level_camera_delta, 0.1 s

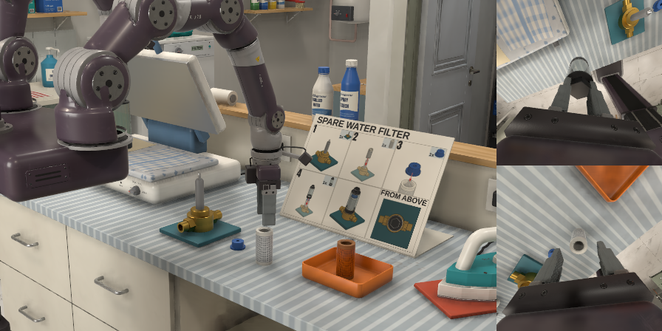R 41 523 1439, 0 100 0, 13 0 -99, 65. L -338 307 1747, 0 100 0, 23 0 -97, 32. Base. Camera 641, 0 27 96, 100 0 0

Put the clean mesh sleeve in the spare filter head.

R495500503500500501500 L500500500500500500468 B500500500
